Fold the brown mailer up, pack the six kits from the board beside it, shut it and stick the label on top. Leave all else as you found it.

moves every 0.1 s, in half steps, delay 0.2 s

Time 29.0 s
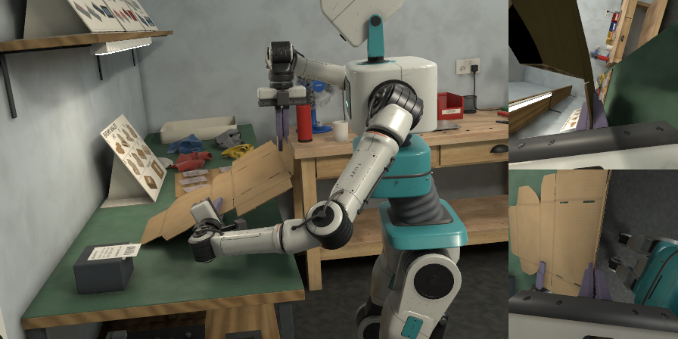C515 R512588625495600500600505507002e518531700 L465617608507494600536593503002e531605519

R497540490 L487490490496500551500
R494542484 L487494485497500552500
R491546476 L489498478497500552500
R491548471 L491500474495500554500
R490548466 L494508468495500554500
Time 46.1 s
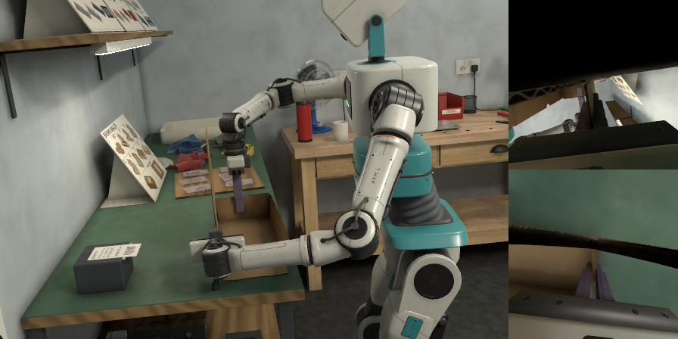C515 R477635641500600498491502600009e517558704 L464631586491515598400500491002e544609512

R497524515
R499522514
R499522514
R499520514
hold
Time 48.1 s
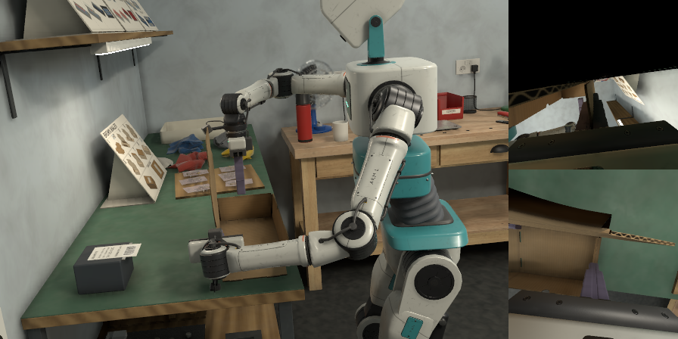C515 R479622639500600500493500600000e517550704 L464631585493515599400501493002e543609512

R499528498
R500530500
hold
hold
R500500500500500497534
R498478501
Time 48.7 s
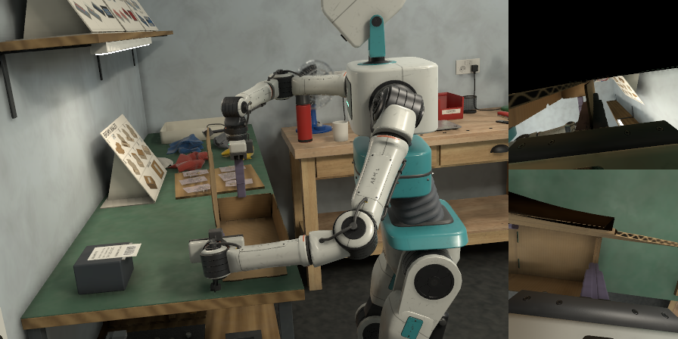C515 R479624639499600500493500600000e516551704 L465631585492515599400500492002e543609512

R490478503
R484496506
R487528503
R494550500
R498564501507500502500
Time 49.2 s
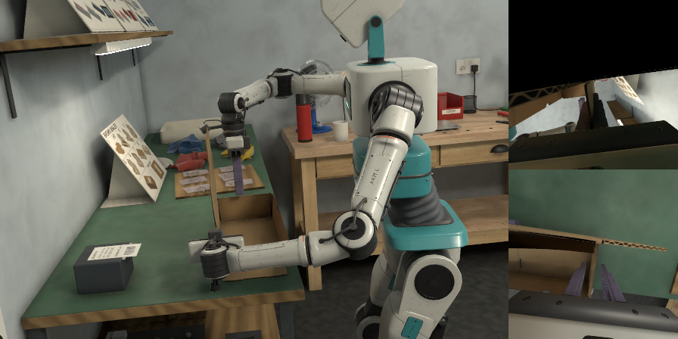C515 R477621640500600500493500600034e516550703 L465631585493515599400501493002e543609512

R500568500514500501466
R500550497514500501500
R500530497510500502500
R500514500500500503500
R500508497490500501500
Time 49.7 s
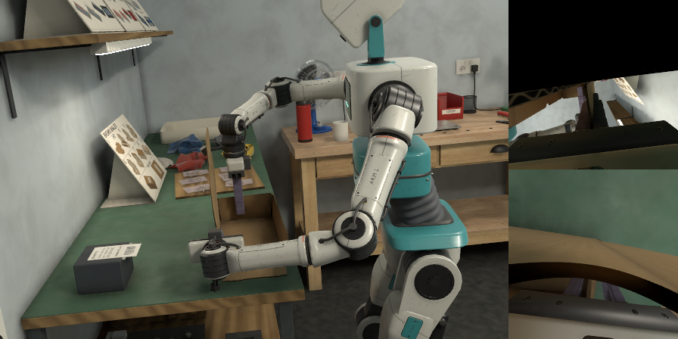C515 R477636640500600508493492599030e514556698 L465631585493515599400501493002e543609512

R500508500487500497500
R500508503489500499500
hold
R500508506 L500504503
R499508517
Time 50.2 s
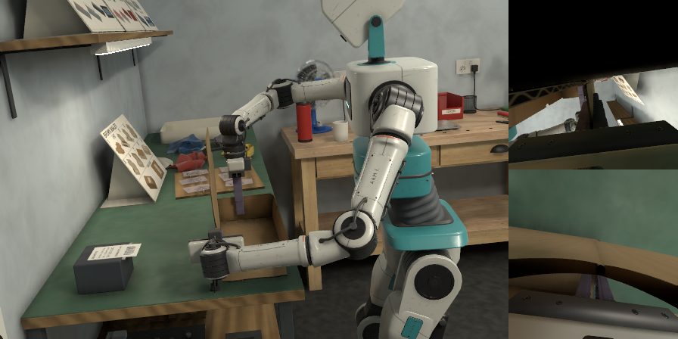C515 R477637639500600499493501600009e516558703 L465631585493515599400501493002e543609512

R497508531500500500514
R498508528500500500505
R498508523
hold
hold
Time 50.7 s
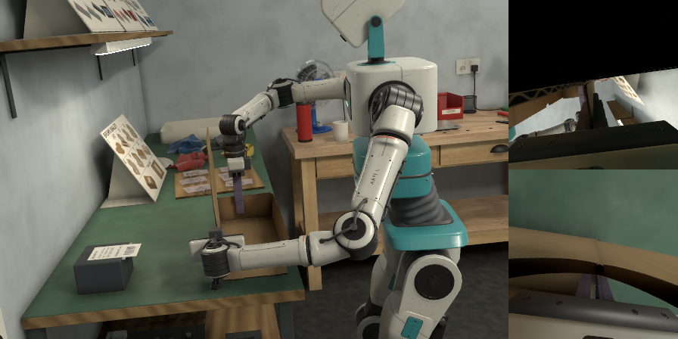C515 R477637642500600500492500600009e517558704 L465631587492515599400501492002e543609512

R500510513
R500514513
R499518514
R499520514
R499522514
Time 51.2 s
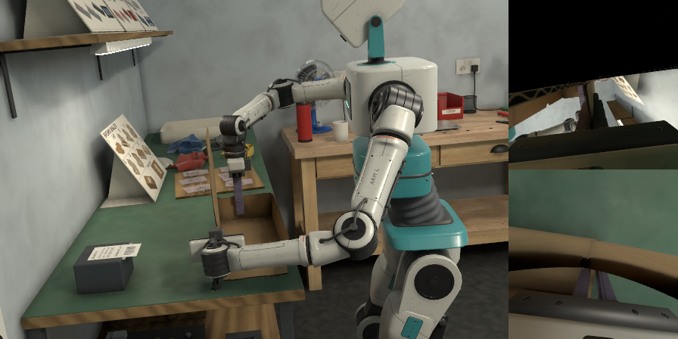C515 R477638642499600499492501600015e517558705 L465631587493515599400501492002e543609512

R499520514
R499516514
hold
hold
hold
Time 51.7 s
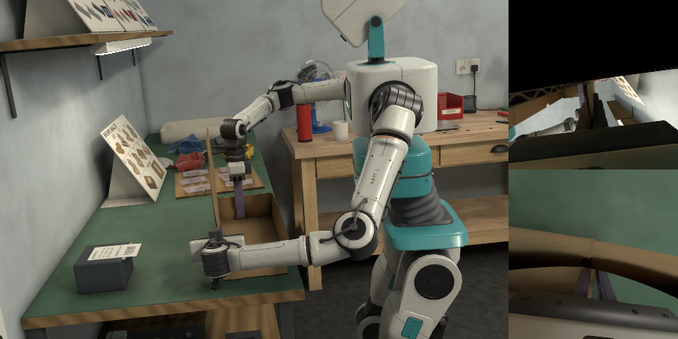C515 R477640642499600499492501600015e517560705 L465631587492515599400501492002e543609512

R500506497502502499504
R503498485
R504462483
R506424492
R508410501
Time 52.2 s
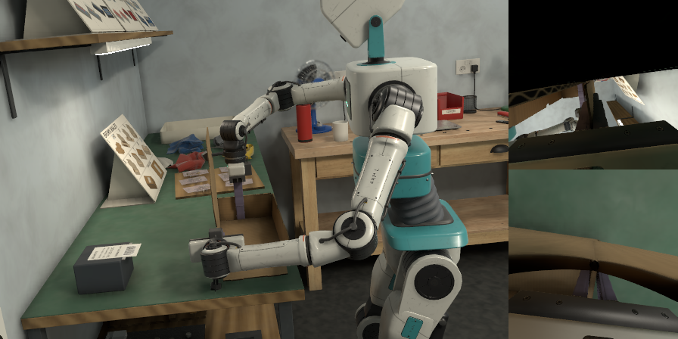C515 R477641641500600500493500600019e516560703 L465631586493515599400501493002e543609512

R508416501500500500496
R507448499
R505484496500500497481
R503504497
R502510499
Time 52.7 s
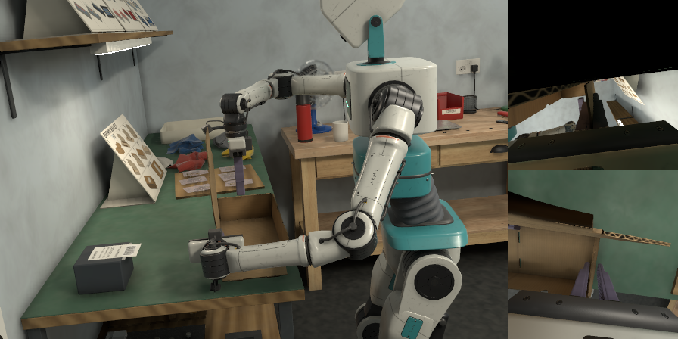C515 R479621640499600500493500600019e517550705 L465631585493515599400501493002e543609512

R500518500
R499524498
R499524498
R500526500
R500528500
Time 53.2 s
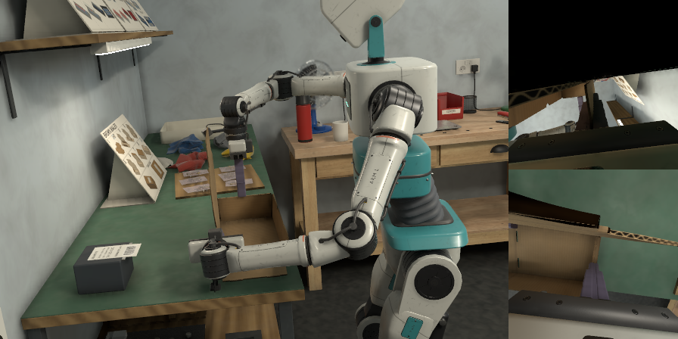C515 R479624639500600500493500600000e517552704 L465631585493515599400501493002e543609512

R500522503499500498540
R495492509492500499540
R489462515484498500540
R482444510475486508540
R478450502467476517540e536492564
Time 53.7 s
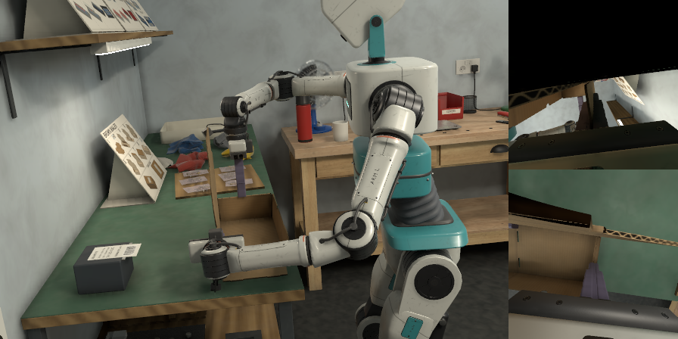C515 R479623640500600498493502600000e517552706 L465631585493515599400500492002e543609512

R474458501465470521540e538508564
R470460499464470522540e536520556
R470462499465470521540
R467462499467472520540
R442472496479482512527
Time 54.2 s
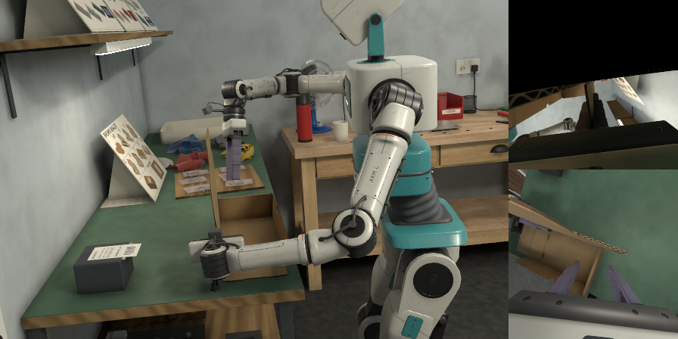C515 R473610641490594468469528591078e526553722 L465631585493515599400501493002e543608512

R424486488
R446496467
R484500456499506498491
R514498476497536490500
R531496500495564478481
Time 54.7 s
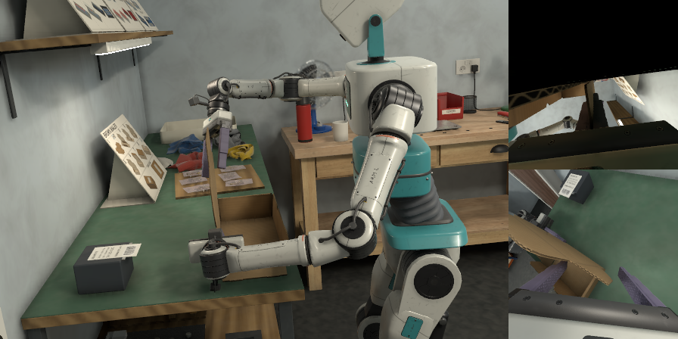C515 R459604638488587452454538580124e524556719 L465631585493515599400501493002e543609512

R537496500491568474500
R535500486491558476472e511486517
R531502466492540484500e500486500
R530504454494522490500
R525504445499502498500
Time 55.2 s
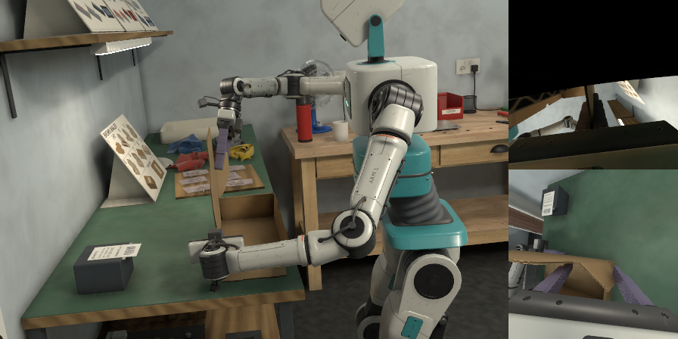C515 R466603634479587455503547588097e527553723 L465631585494514599400501494002e543608512

R516502442502488506500
R502502443504484507500
R493502448504484507500
R483502454506474513500
R478504461507468518500
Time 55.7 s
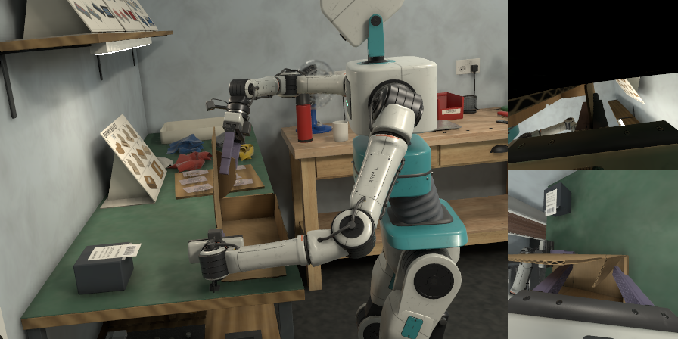C515 R471604621478587455505547588097e523552716 L465631585494515599400501494002e543608512

R485504479505478512500
hold
R496500501500498503500
hold
hold
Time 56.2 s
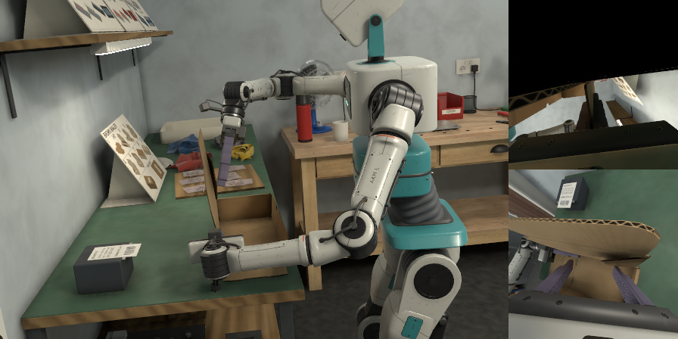C515 R467605613478587456484542590096e518552709 L464631585492515599400501492002e543608512

hold
R515498527494520490500
R528496552489538478500
R518496566490534479500
R508500569495522481490
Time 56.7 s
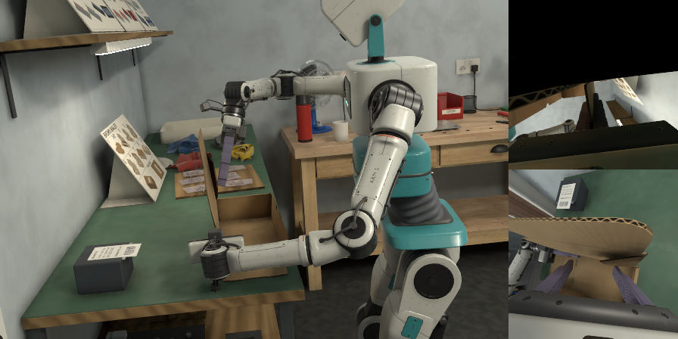C515 R468604615478587455491544590096e520552711 L464631585492515599400501492002e543608512

R535510567504500473500
R570520564516478466460
R576534566533466477467
R562552568546462496463
R541574539549474503500e476484465
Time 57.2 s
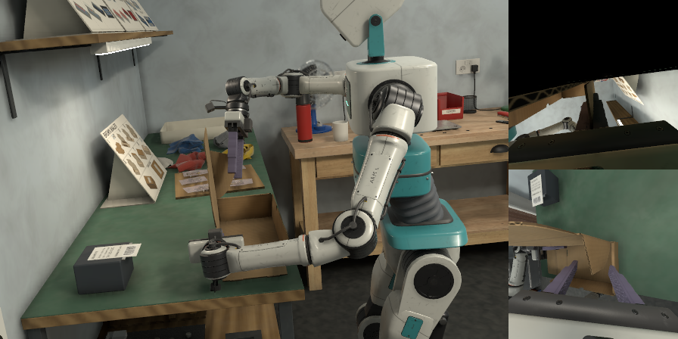C515 R478606634494591458510542590065e526553722 L464631585492515599400501492002e543608512

R524588506547488503500e459496438
R511588491533496501500e463514440
R504580492518498500500e478520461
R502556496508500501500e488518476
R500530497504500502472e496512493
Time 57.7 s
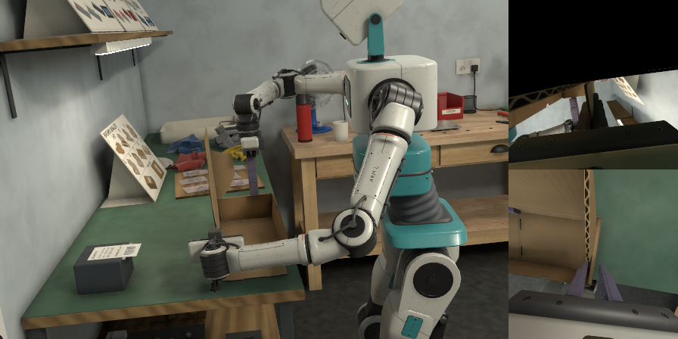C515 R489626641501600496493504600028e520552712 L464631585493515599400501492002e543608512

R499514498
hold
R500500500
hold
hold
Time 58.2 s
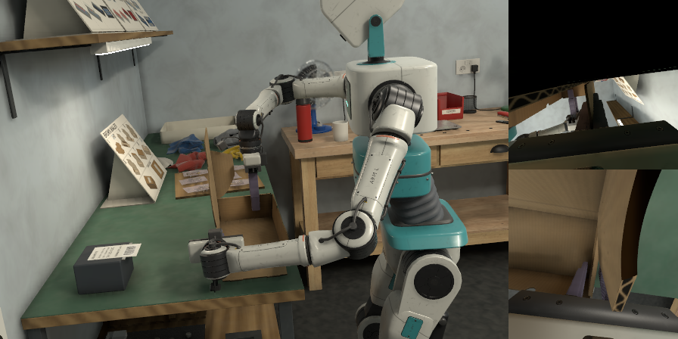C515 R489634641500600500492500600024e518555709 L465631585493515599400501492002e543609512

L500504500498500501522
hold
hold
hold
hold
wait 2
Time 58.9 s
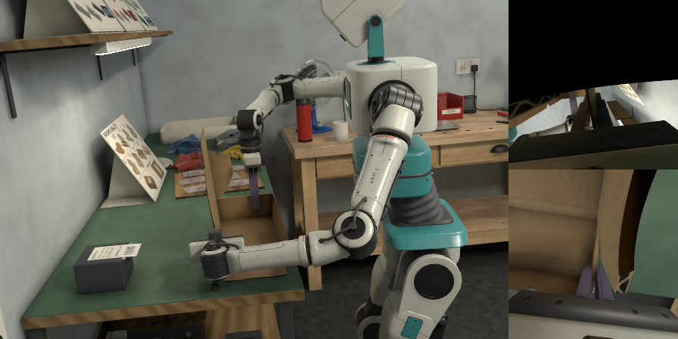C515 R489634641500600500492500600009e519555709 L465632585493515599400501493023e543609512

hold
hold
L502500456488500507500
L505500410477500516500
L508500391474498519500
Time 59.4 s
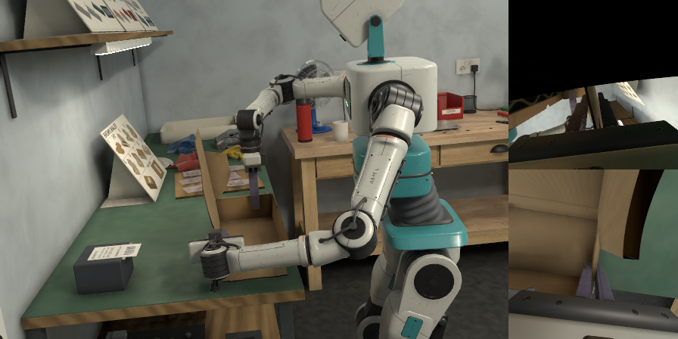C515 R489634641500600500492500600009e519555709 L465632584493516598400499493024e543609512

L508502397474498519500
L498502405471500522500
L492506416468504524500
L485510445459510529500
L478514474453514531490
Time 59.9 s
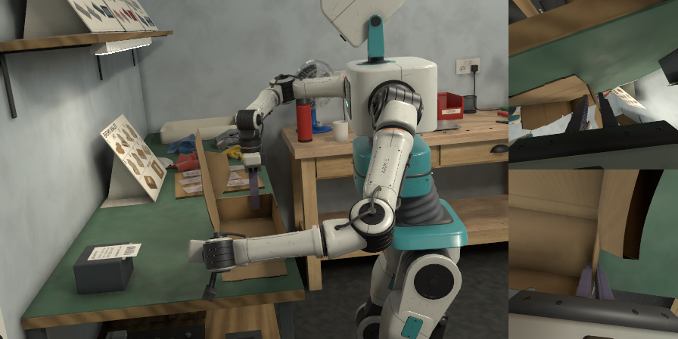C515 R489634641500600500492500600009e519555709 L465632557486539591403478495024e549599498

L472514492449514532500
L471514496449514532484
L470512502450514531500
L472510513456514529492
L476506549473508517500
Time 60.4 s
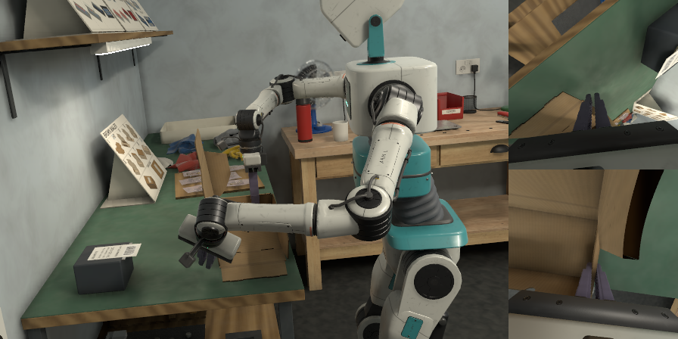C515 R489634641500600500492500600009e519555709 L459636551480571567414454523007e547591493

L492502577488504507500
L542496556485506513500
L590492524472510523500e564470452
L598492517467516525500e555468459
L573494531464520522500
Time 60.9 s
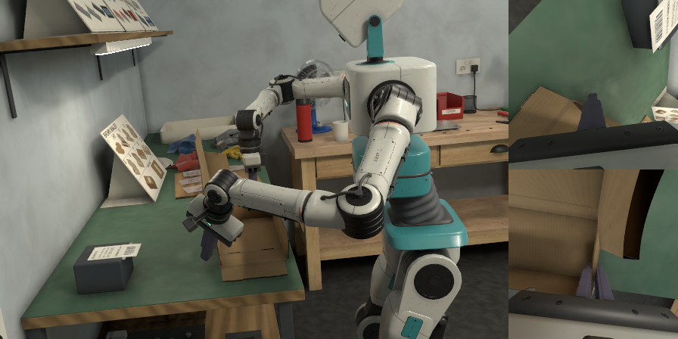C515 R489634641500600500492500600009e519555709 L461637563471582550425448542000e544590494

L549498543463522515500
L534498550462522511500
L518498558465526508500
L501498567467530504500
L487500563467532501500
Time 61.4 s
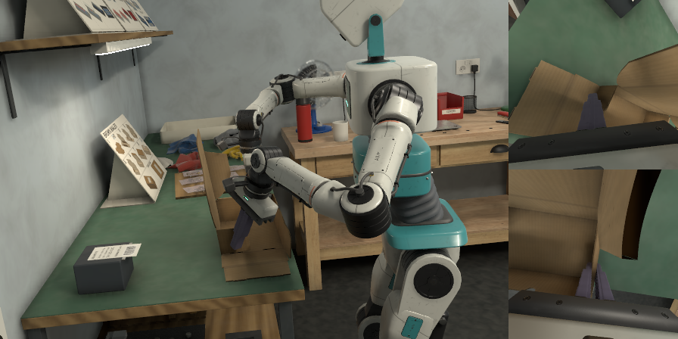C515 R489634641500600500491500600009e519555709 L477635573463589526445456571000e546589493

L477500551469534500500
L464502541473534496500
L452504533478532495500
L467502520486522496500
L493500504497506500500
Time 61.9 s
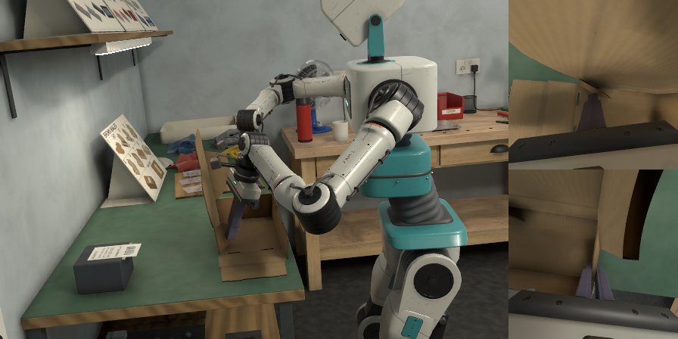C515 R489634641500600500493500600009e519555709 L471635587469595510472480594000e524594514

L527498480515482506500
L555496454531462506500e578518419
L551496434541454502500
L532496423541454497500
L537480432532464473500
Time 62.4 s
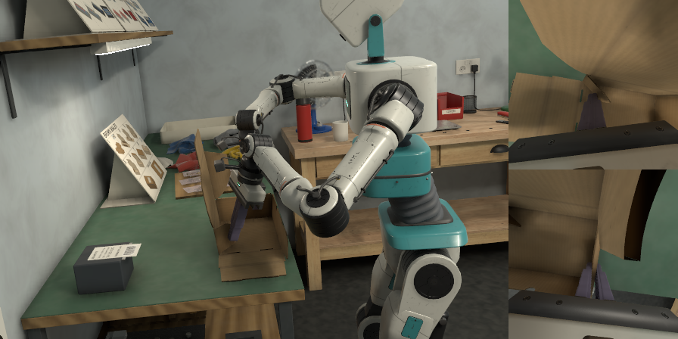C515 R489634641500600500493500600009e519555709 L475635582466593517461470587000e528594510

L560460450521476451500
L582452470511476444500
L598456483499470443500
L606462492494466443500
L608468504491466445500e475482505
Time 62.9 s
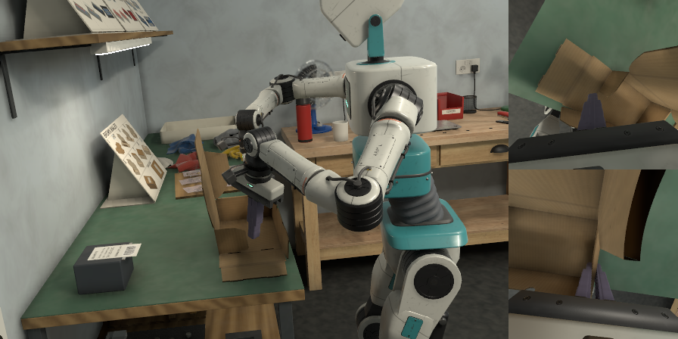C515 R489634641500600500492500600009e519555709 L492627568490595529426474562000e543585493

L606480521492476460500e484484503
L598496536495488478500
L575532534498496491500
L549568524
L525576511500500497500
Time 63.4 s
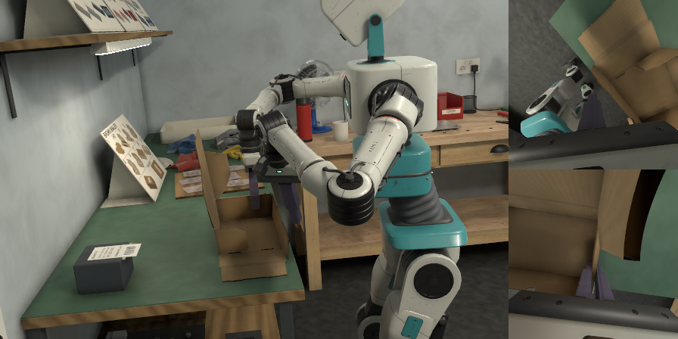C515 R489634641500600500492500600009e519555709 L519622573517596524410505544000e539582494

L508562501
L500536497
hold
L500502500
hold
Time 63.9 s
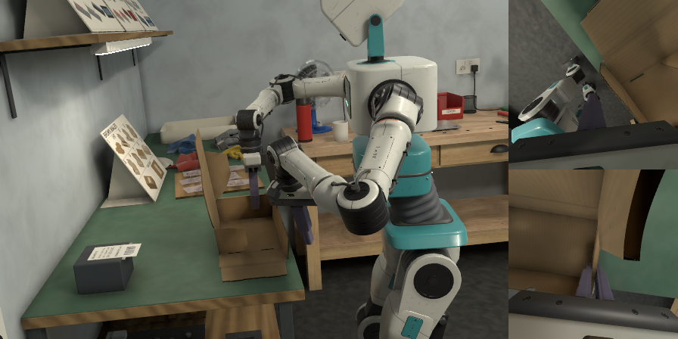C515 R489634641500600500492500600009e519555709 L523637575519595524410507544000e544587493

L497500497
L467496473505500509500
L432492447508498519500
L416492456505496525500
L414492481502496524500
L421494506501504520500
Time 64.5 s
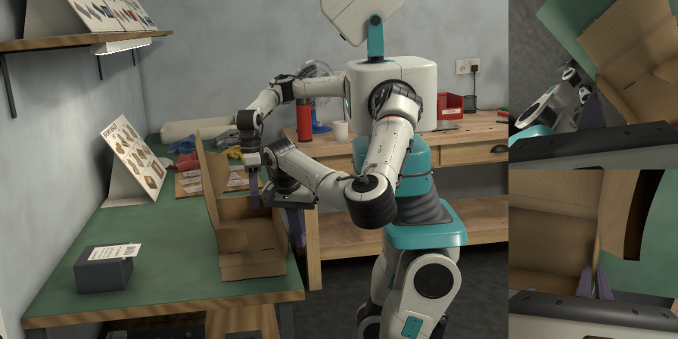C515 R489634641500600500492500600009e519555709 L516637569512596527410499543000e549582488

L434494521499512514500
L450496534499518511500
L459496545499522508500
L474496553499524508500
L489498561499522508500
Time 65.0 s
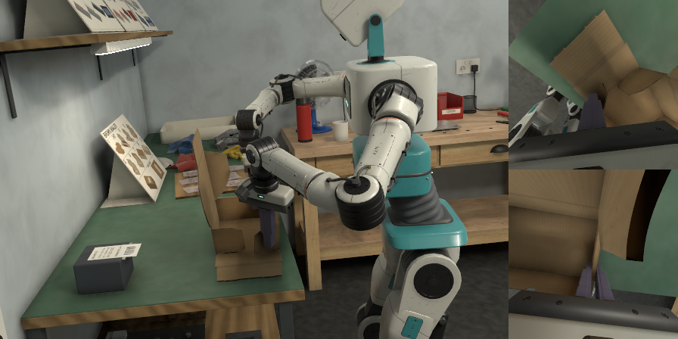C515 R489634641500600500494500600009e519555709 L497635571499596528415485550000e542585493

L506502560499522508500
L518502556501524507500
L530502548501522507500
L535504539500520506500
L526502522501514504500
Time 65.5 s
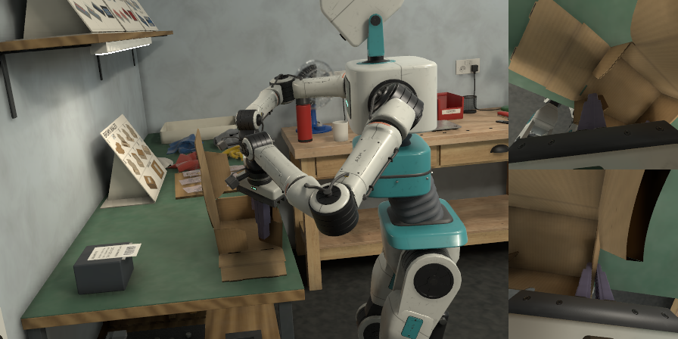C515 R489634641500600500492500600009e519555709 L495635586498596527429480568000e531592505

L507500505501504502500
L481498477502488496500
L459496448501474492500
L465498427501468489500
L483500418501470492500
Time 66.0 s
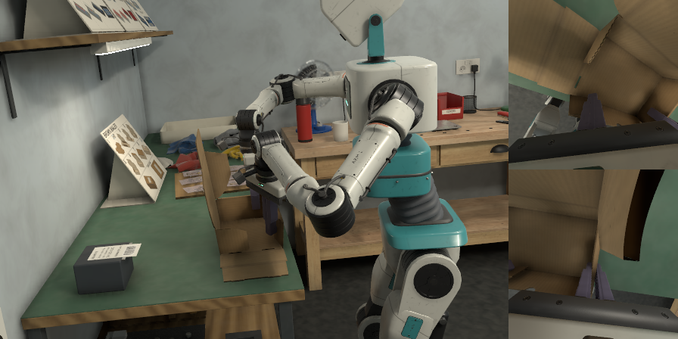C515 R489634641500600500492500600009e519555709 L499635589498596527434478572000e531592506

L490498425504500502500
L487496443509536514500
L483498452510552518500
L485498450508552519500
L484498440505540519500
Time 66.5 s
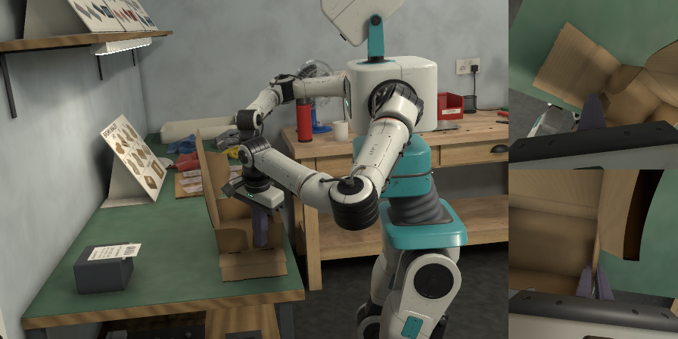C515 R489634641500600500492500600009e519555709 L492635570497595531430476567000e542584493

L485498429504526517500
L486498418503512516500
L485500411503502516500
L487500407502498514500
L487500409502498514500
